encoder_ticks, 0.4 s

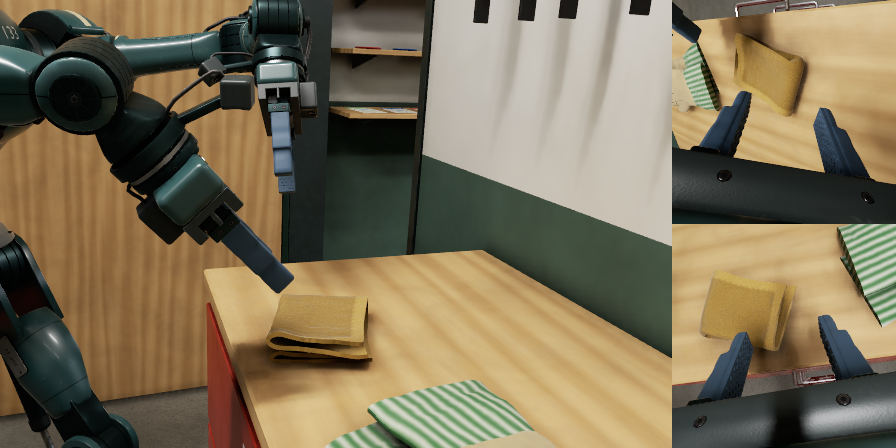R joints 90 32 -88 66 -79 51 -17, 677 -120 1001, 45 50 -74, 74 -67 -1, 60. L joints 100 30 -90 83 97 -65 -100, 587 61 1042, 32 -40 -86, -38 78 -50, 57. Torso joints 369. Camera 958 -566 1186, -42 87 -27, 90 44 4
3072,2413,1046,2802,1153,2624,1849,60,3181,2393,1019,2987,3149,1310,913,57,369

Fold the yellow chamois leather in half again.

3072,2413,1046,2801,1153,2624,1849,60,3195,2413,1015,3012,3163,1302,920,60,368
